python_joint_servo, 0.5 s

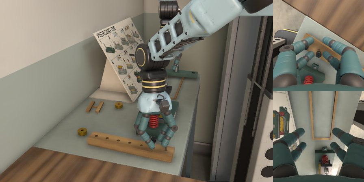R joints 61 50 -99 133 -126 82 104, 276 -129 937, 0 0 -100, -96 27 0, 57, tips 18 -37 131, 19 36 131, -19 36 130, -19 -37 131. L joints 78 66 -121 115 -119 66 74, 338 329 879, -5 20 -98, 97 24 0, 17, tips 19 16 131, 19 -17 131, -19 -17 131, -19 17 131. Torso joints 832. Base. Camera 376 906 1273, 2 -92 -40, -100 -2 -1
right.servo_j([1.057, 0.866, -1.726, 2.330, -2.196, 1.424, 1.814])
right.gripper.move(0.057)
right.move_thumb(0.018, -0.037, 0.131)
right.move_index(0.019, 0.036, 0.131)
right.move_middle(-0.019, 0.036, 0.130)
right.move_ring(-0.019, -0.037, 0.131)
left.servo_j([1.370, 1.153, -2.120, 2.003, -2.084, 1.160, 1.295])
left.gripper.move(0.017)
left.move_thumb(0.019, 0.016, 0.131)
left.move_index(0.019, -0.017, 0.131)
left.move_middle(-0.019, -0.017, 0.131)
left.move_ring(-0.019, 0.017, 0.131)
torso.move(0.832)
base.move(0.000, 0.000, 0.000)

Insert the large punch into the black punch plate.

right.move_index(0.019, 0.037, 0.131)
right.move_middle(-0.019, 0.036, 0.131)
left.gripper.move(0.004)
left.move_thumb(0.019, 0.009, 0.129)
left.move_index(0.019, -0.009, 0.129)
left.move_middle(-0.019, -0.009, 0.129)
left.move_ring(-0.019, 0.009, 0.129)
